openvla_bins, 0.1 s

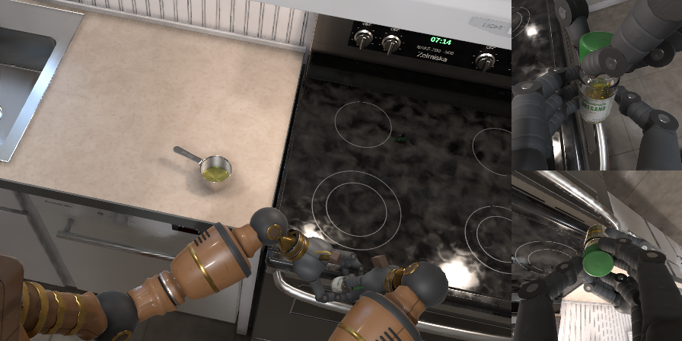R 216 235 1214, -28 19 94, -88 34 -33, 32, tips 0 -24 144, 23 11 146, 0 26 145, -23 10 146. L 193 245 1271, 72 58 39, -48 82 -32, 35, tips 0 27 144, 23 -24 146, 0 -26 146, -23 -26 146. Camera 1306, 7 -54 -84

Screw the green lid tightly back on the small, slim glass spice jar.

127 129 128 128 128 128 35 128 128 128 128 128 128 128 128 128 128 128 128 128 128 128 128 128 128 41 128 128 128 128 128 128 128 128 128 128 128 128
